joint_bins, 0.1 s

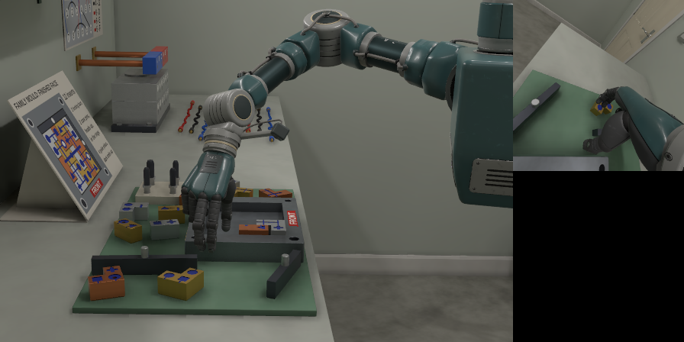R joints 102 29 -115 100 116 -36 -30, 487 61 943, -1 -1 -100, 6 100 -1, 77, tips 15 1 124, 24 92 125, 6 93 126, -10 40 66, -21 39 59. Torso joints 696. Base. Camera 162 1100 1382, 23 -93 -29, -97 -25 2

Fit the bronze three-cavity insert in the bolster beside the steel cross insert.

127 116 126 117 125 133 141 204 128 128 128 128 128 128 128 128 128 128 128 128 128 128 128 128 128 128 128
